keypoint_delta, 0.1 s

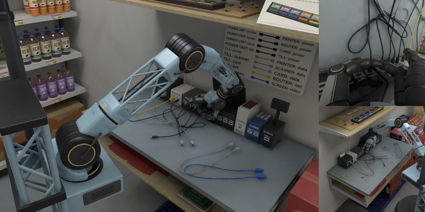R 251 801 1349, -46 83 30, -67 -55 50, 0, tips 0 -14 160, 30 95 176, 0 7 162, -30 95 176. Base. Camera 851, 1 49 87, 100 -2 0

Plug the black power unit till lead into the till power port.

R495498499504502497503503497t500499500i500500500m500501500r500500500 B500500500
